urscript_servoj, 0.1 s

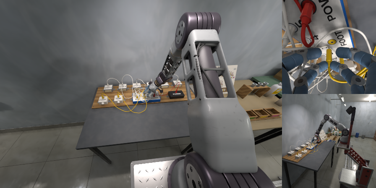R joints 6 54 99 -115 -36 -39, 842 73 91, 20 52 -83, -92 38 2, 22, tips 18 -19 131, 18 19 130, -18 9 145, -18 -9 146. Torso joints 517. Base. Head -6 45. Camera 231 182 692, 71 -7 -70, -10 -100 0
servoj([0.0993, 0.9403, 1.7213, -2.0156, -0.6353, -0.6844])
rq_move(210)
set_thumb([0.018, -0.019, 0.131])
set_index([0.018, 0.019, 0.130])
set_middle([-0.018, 0.009, 0.145])
set_ring([-0.018, -0.009, 0.146])
set_torso([0.517])
set_base([0.000, 0.000, 0.0000])
set_head([-0.1000, 0.7801])

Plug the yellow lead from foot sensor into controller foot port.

servoj([0.0984, 0.9457, 1.6965, -2.0356, -0.6422, -0.6574])
set_index([0.018, 0.020, 0.131])
set_middle([-0.018, -0.005, 0.139])
set_ring([-0.018, 0.004, 0.139])
set_base([0.000, 0.000, 0.0003])
set_head([-0.1013, 0.7796])
